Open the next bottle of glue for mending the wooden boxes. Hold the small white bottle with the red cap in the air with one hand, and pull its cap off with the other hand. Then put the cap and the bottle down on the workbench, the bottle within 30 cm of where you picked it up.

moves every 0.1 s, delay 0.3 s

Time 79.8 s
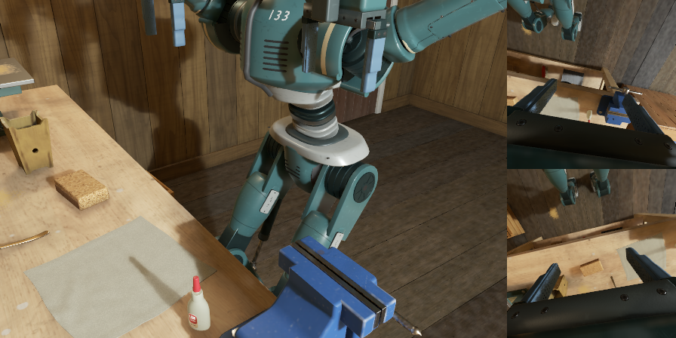C529 R457544458501600500558500419110e425506523 L529548406500600500557500418110e602508414

hold
L497502498498505500500
L491506494495512500460
L483511489491523499460
L476516485487535498460
L471521482484542495463
L468524480483544493500
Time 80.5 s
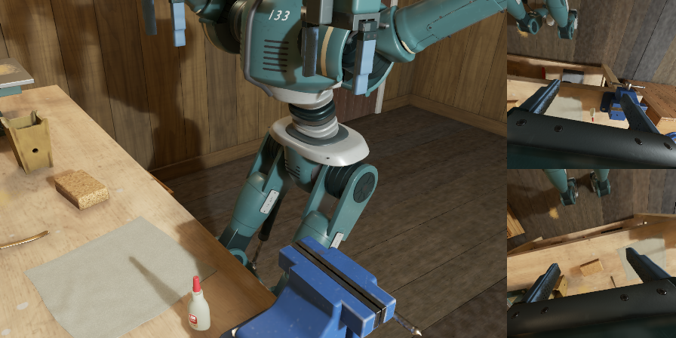C529 R457544458501600500558500419110e425506523 L527549404500600495547496412097e601508413

L467526479482545490500
L467527479481545488500
L468530480481544484500
L468531480481543482500
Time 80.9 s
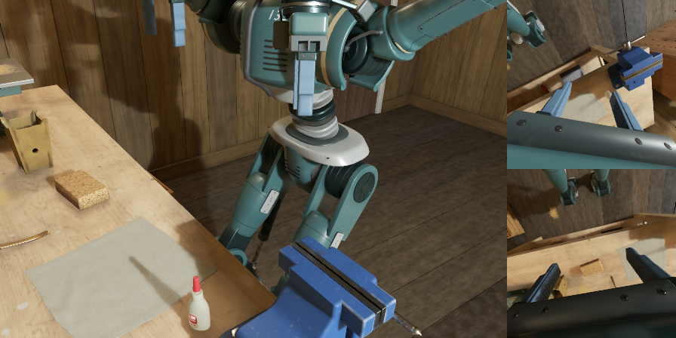C529 R457544458501600500558500419110e425506523 L514558396498596473489473404061e591506405

L467534480481542479500e446487489
L467536480480540477500e442505478
L467538480480538474500e441525469
L467539480480536473500e442535470
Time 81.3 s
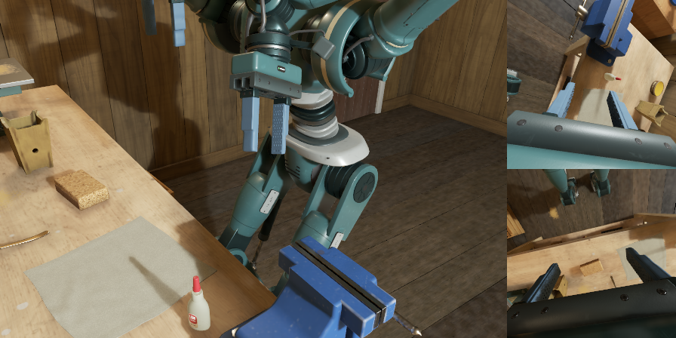C529 R457544458501600500558500419110e425506523 L501571388495586449430461441055e575499400

L471538479482530475500e451537476
L478536476486521481500e464531484
L487532473492512489500e479523490
L493527472496505496500
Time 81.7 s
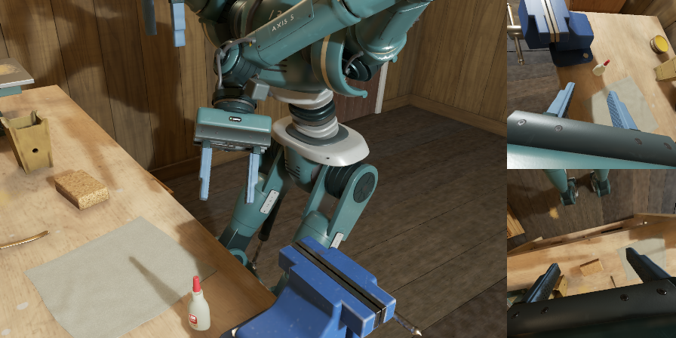C529 R457544458501600500558500419110e425506523 L487587379493571430401486496055e550506390

L497521475
L499514481
L500508489500500500500
hold
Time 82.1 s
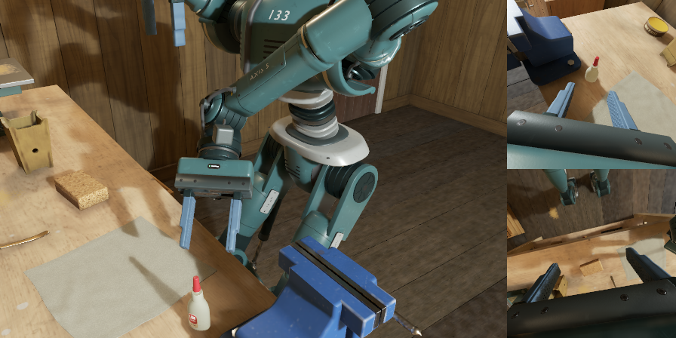C529 R457544458501600500558500419110e425506523 L481599368491564424401500511055e539517385

hold
L499500499
L499504493
L499508486
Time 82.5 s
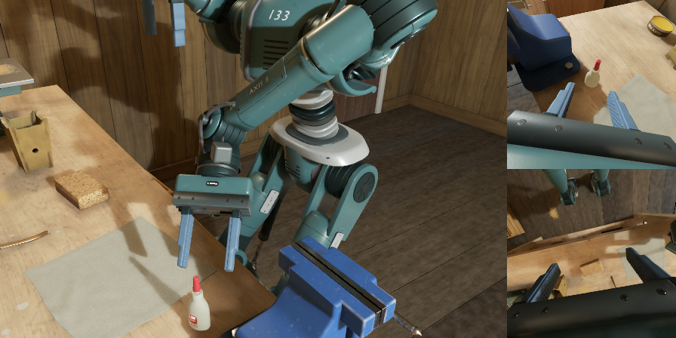C529 R457544458501600500558500419110e425506523 L481602364491564424401500511055e539519384

L499512481
L498514479
L498514480
L498513483
